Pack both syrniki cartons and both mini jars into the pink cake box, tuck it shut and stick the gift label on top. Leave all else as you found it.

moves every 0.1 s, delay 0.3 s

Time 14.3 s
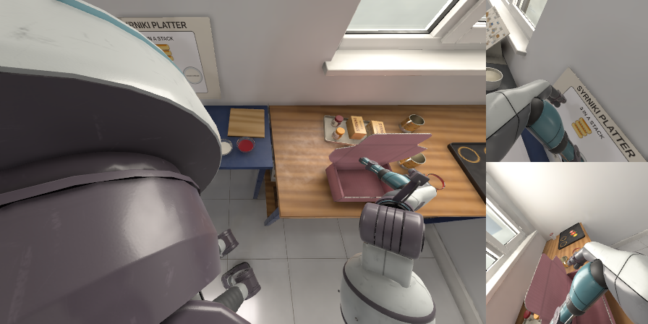C563 R611607303516548586596512476119t521486652i530630654m506630655e571639165 L406581399554539574584483448119t521514652i530370654m506370654e442650293 E560563

hold
E490497
E466490
E433480
E400470
E378462
E370460
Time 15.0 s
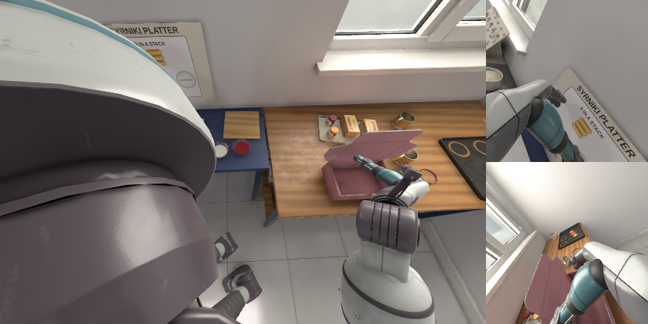C561 R602608314506548587598512487119t521486652i530630654m506630655e579639173 L388581386545539580589483458119t521514652i530370654m506370654e436650285 E553561

E379463
E403470
E438481
hold
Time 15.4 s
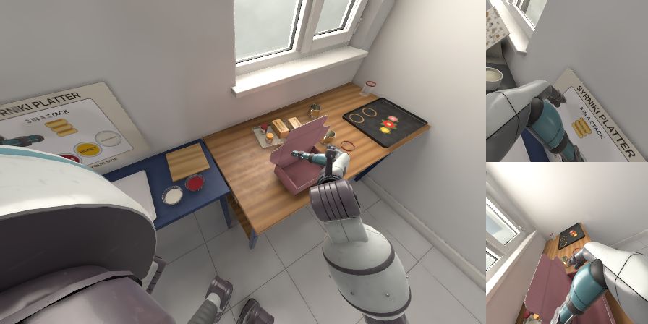C551 R550610351461548579592512538119t521486652i530630654m506630655e600642216 L328584306499539592598483509119t521514652i530370654m506370654e421652242 E523552

hold
hold
hold
hold
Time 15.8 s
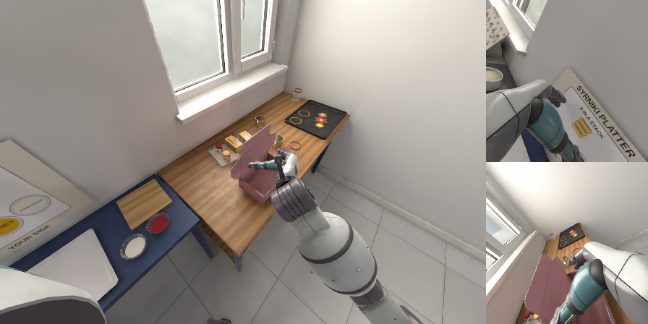C548 R524611357445548569582512556119t521486652i530630654m506630655e602643236 L317585266479539590594483529119t521514652i530370654m506370654e421654224 E511548

hold
R500499500
R500492501501500500500e471510486 L500495500e501495497
R500482501e437515471 L500487500501500500500e502487494
R499473501501500500500e419509467 L499479499e502479494
R499468500502501500500e416498471 L499475499501500500500e499476496
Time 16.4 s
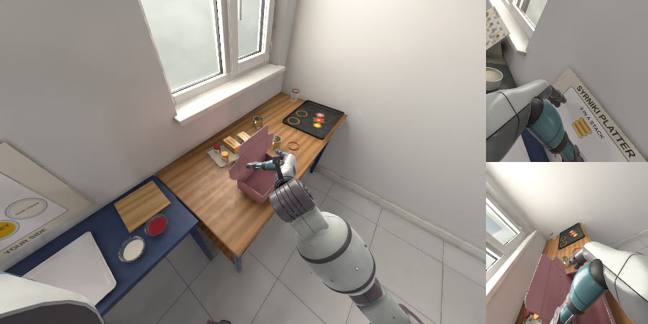C548 R524611358445548568581512557119t521486652i530630654m506630655e597645235 L317585266479539590594483529119t521514652i530370654m506370654e420654223 E511548

R500471501e424491476 L500474500501500500500e498476499
R501478501e437485480 L501478500e501478501
R500481500e440481481 L501480500e502478504
R500486499e437479479 L500482500e503479505
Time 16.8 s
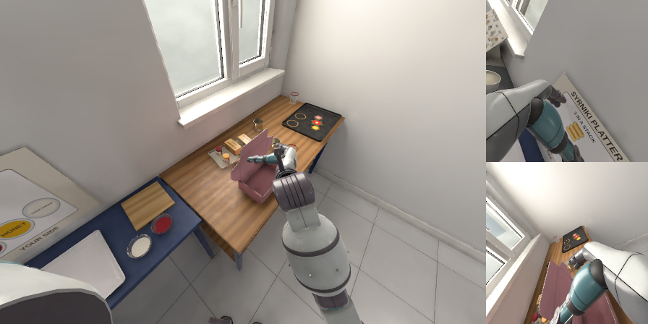C548 R525608364445547569581511557119t521486652i530630654m506630655e567656230 L318585272479537590594482529119t521514652i530370654m506370654e422655228 E511548

R499495498499501500500e438477477 L499487500499500500500e507480505
R499505498498501500500e446483481 L499496500498500500500e507488502
R500507499e467493490 Le503496500
Re488500497 L501502501499500500500
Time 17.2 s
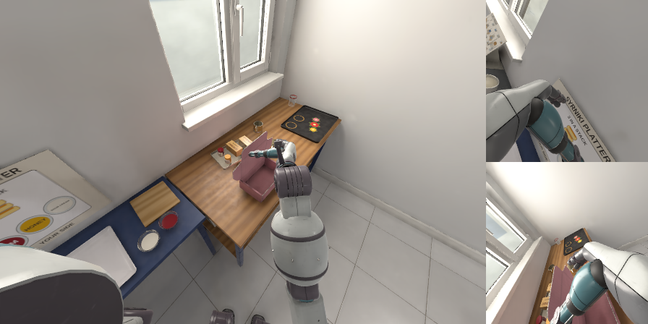C548 R527612373445547569581512557119t521486652i530630654m506630655e543658231 L320588281479538590594482529119t521514652i530370654m506370654e424656239 E511548

hold
L501498500
R502501498500499498500t500502501i500498501m500498500 L502501502500501501500t500498501i500502501m500502500
R512504492502497493500t500505501i500495501m500494500e540505492 L511506510500506505500t500495501i500505501m500506500
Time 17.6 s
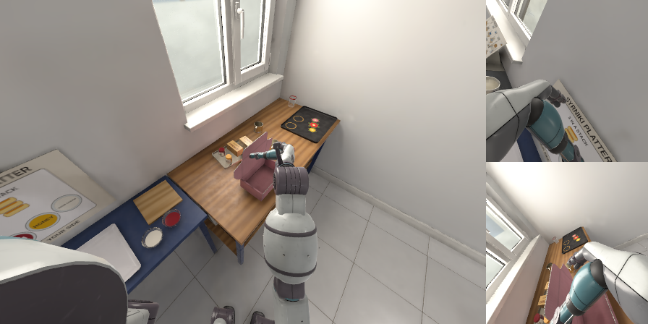C548 R527616374445548569582512557119t521486652i530630654m506630655e536657229 L320589283479539590594483530119t521514652i530370654m506370654e426657240 E511548

R523507486504495489500t500508501i500492501m500491500e566506483 L520510518499510509500t500492501i500508501m500509500
R532509482505493486500t500510501i500490500m500490500e570503476 L527512522499513511500t500490501i500510500m500510500
R535509480505492485500t500511500i500490500m500489500e565499471 L530513524499514512500t500490500i500510500m500511500
R533510479505492484500t500511500i500490500m500489500e563495467 L529516525499515513500t500489500i500510500m500511500
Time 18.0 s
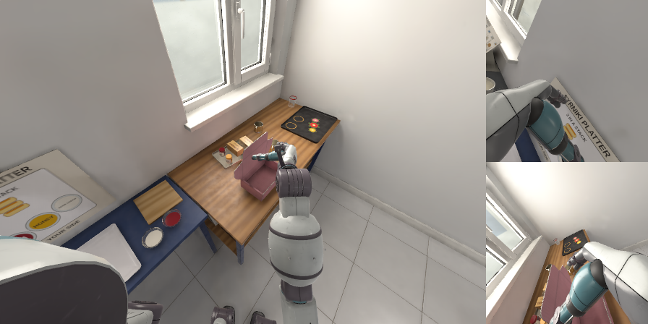C548 R532618371447551568580503560112t522491653i530624655m506625654e551659225 L325592287484539590597489522112t522508653i530376655m506375654e433658238 E511548

R532510480505492484500t500511500i500490500m500489500e555492464 L527516526499515513500t500489500i500510500m500511500
R533511480506492484500t500502500i500499500m500499500e550488463 L527516526499515513500t500489500i500511500m500511500e531500497
R534511480506492484500t500512500i500493500m500497500e553484462 L529516527499515513500t500489500i500511500m500511500e531500517
R534512480505492484500t500501500i500499500m500498500 L530515528498515513500t500490500i500511500m500511500e529499522
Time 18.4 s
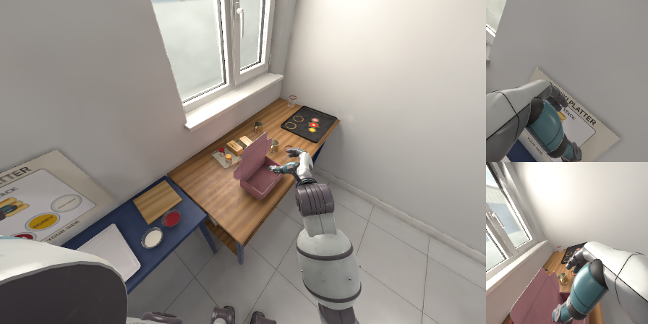C548 R546622363453558566571481568085t522505653i530611655m506611654e576657212 L337598298496540591600508501086t522495653i530389655m506389654e447659231 E511548

R534512480505492484500t500503500i500496500m500495500 L530514528498515513500t500491500i500504500m500505500e523498512
R533512479505492484500t500504500i500497500m500498500 L529515527497515513500t500498500i500505500m500505500e520498507
R533512478505492484500t501518499i500489500m500495500 L529516526497515513500t500498500m500503500e517498506
R533510479506492484500t499500500i500499500m500498500 L529515527497515513500t500501500i500501500m500501500e515498504
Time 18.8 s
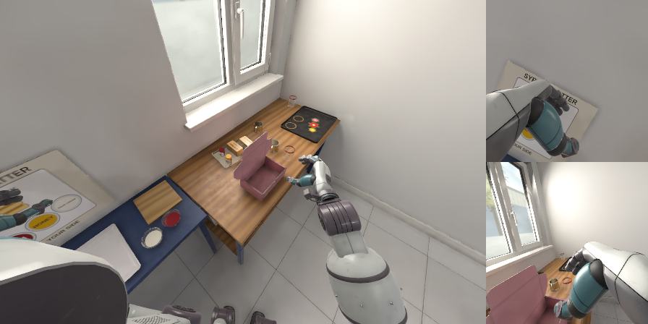C548 R561627354460564566555459573077t522510653i530607655m506608654e599648197 L350605310507544590594527479061t522483653i530402655m506401655e459659237 E511548

R533512480506492484500t499495500m500499500 L529516527497514513500t500491499i500506499m500503499e513498503
R533512480505492484500t499490500 L530515528497514513500t500499500i500501500m500501500e511499503
R533513480505492484500 L530515528497514513500t500497500i500503500m500502500e507500499
R533512480505492484500 L530515528497514513500t500502500i500498500m500500501e508499504
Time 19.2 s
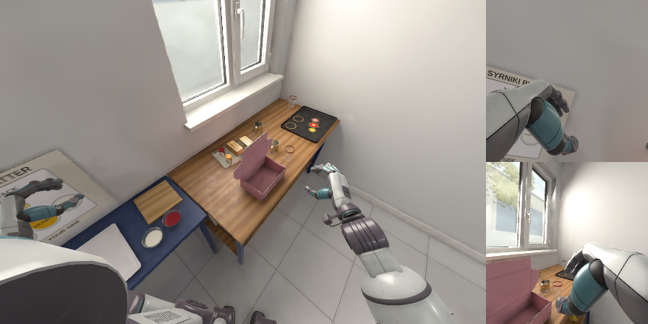C548 R576632346469567567534442574068t521515654i530603655m506605655e620634182 L363612322516551585580543459056t522481653i530404655m506404654e466658240 E511548

R533512479505493484500 L530515527497514514500e507498504
R534512479505493484500 L531514528497514514500e503499499
R533512479505492484500 L531516528497514514500e499500494
R531512481505492485500 L531516528497513514500e502500501
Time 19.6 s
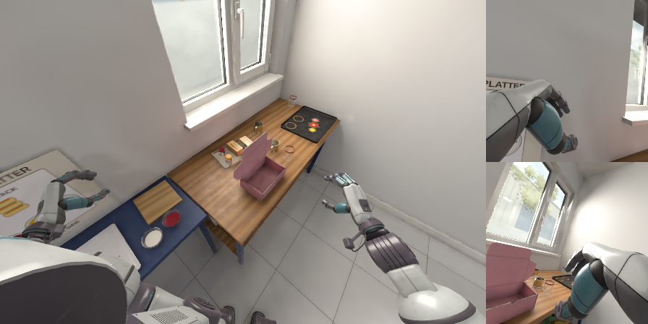C548 R590637337477568569510431572073t521511653i530605655m506605654e632618171 L376619333521558578560555442053t522479653i530406654m506405655e470657242 E511548

R528511483504494486500 L531515528497513514500e504499507
R521508488503496490500 L532516529497513514500e502499505
R513504493502497494500 L532515529498513514500e498500501
R506503497 L531516528498513515500e492502494
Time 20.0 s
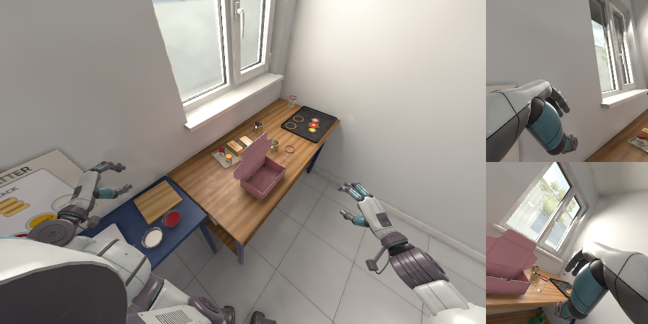C548 R604642329485567572486426566073t521511653i530605655m506605654e636608162 L389626345522567571535562430054t522479653i530405654m506405655e472657242 E511548

R502501499500500499500 L532516528498513515500e486503491
L532515528498513515500e473505483
L532516528498513514500e455506473
L532517528499513514500e440505469
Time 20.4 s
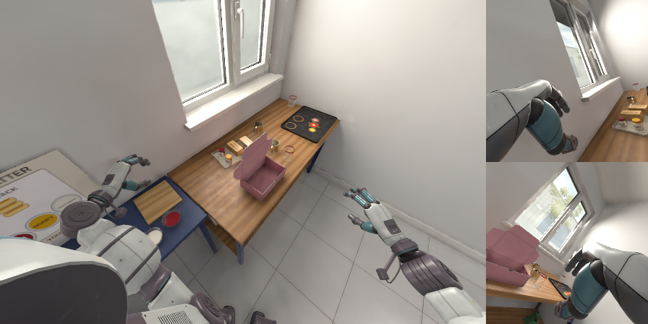C548 R608643327487567573480426564073t521511653i530605655m506605654e636606161 L403633358519574564506564424054t522479653i530405654m506405655e469657240 E511548

L532517528499513514500e432501474
L533517527499514514500e426497483
L534516528500514514500e423492493
R500501500 L534519528500514514500e422487503
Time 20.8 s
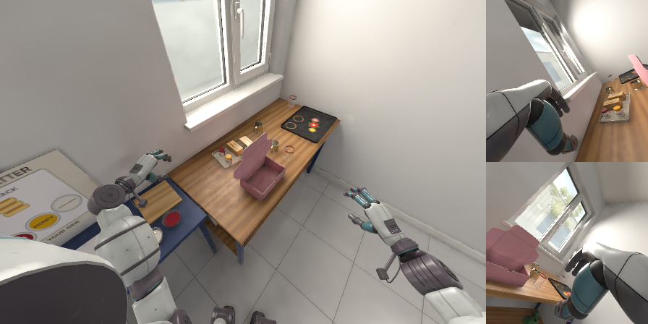C548 R608643327487567573480426564073t521511653i530605655m506605654e636606161 L416640370514580558478560423054t522479653i530405654m506405655e447659230 E511548

L533518528500514513500e438487516
L533517528500514513500
L534517529500514513500
L534516529500514513500
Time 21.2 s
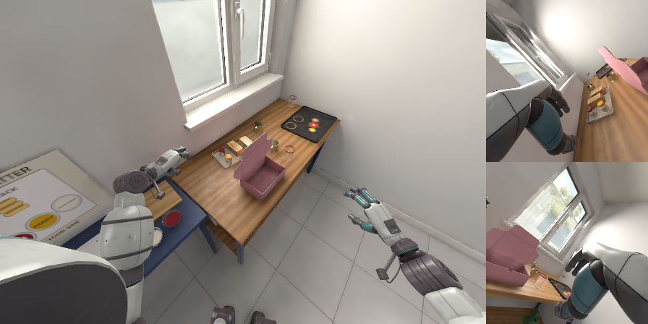C548 R608643327487567573480426564073t521511653i530605655m506605654e636606161 L431648383508583555450551430054t522479653i530405654m506405655e418655232 E511548

L533516529500514513500
L533517529500514513500e492492542
L533517529500515513500e496491544
L533516529499515513500e498489546
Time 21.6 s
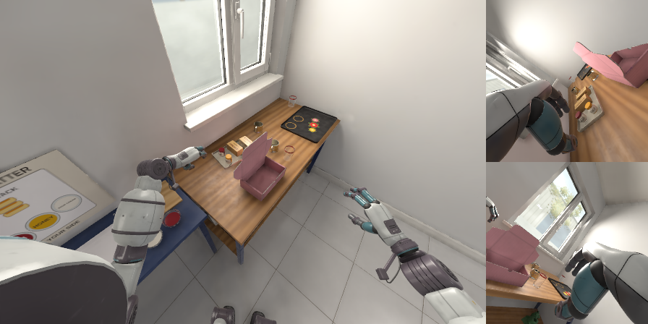C548 R607643327487567573480426564073t521511653i530605655m506605654e636606160 L445655395502585553428538442054t522479653i530405654m506405655e410652247 E511548

L533516530499515513500e501488547
L533517530499515513500
L533517529499515512500
L531514527499514511500
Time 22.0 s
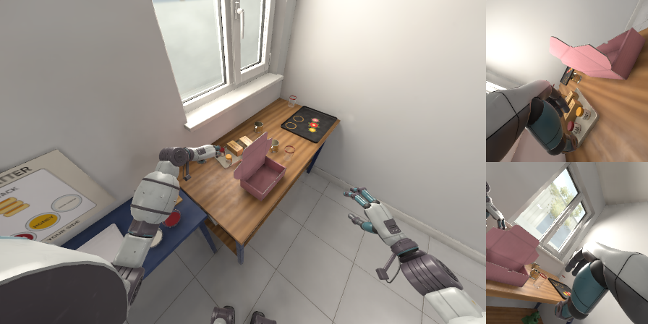C548 R607643327487567573480426564073t521511653i530605655m506605654e636606161 L459662408496585553411521460054t522479653i530405654m506405655e409648267 E511548

L528514524498513510500
L521510518499509508500
L512505511500505504500
L505502504500503502500
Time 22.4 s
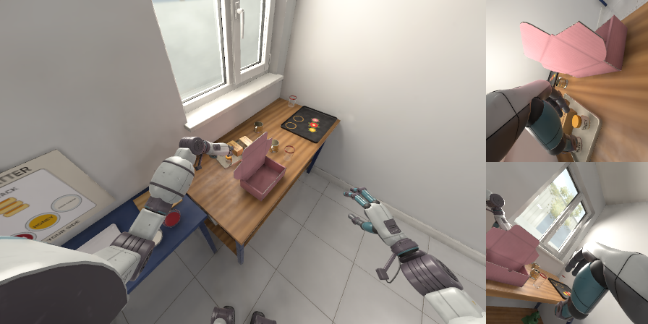C548 R607643327487567573480426564073t521511653i530605655m506605654e636606160 L472670419492585552402504479054t522479653i530405654m506405655e413641285 E511548

hold
hold
L500500501
hold
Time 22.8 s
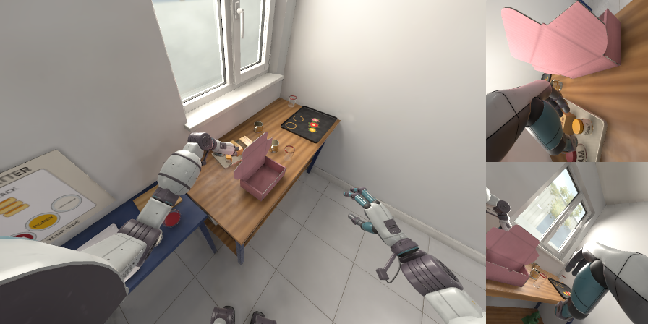C548 R607643327487567573480426564073t521511653i530605655m506605654e636606161 L475671423491585552401499484054t522479653i530405654m506405655e415639290 E511548

L504509505
L507521512e515501506
L508527514
L505524511
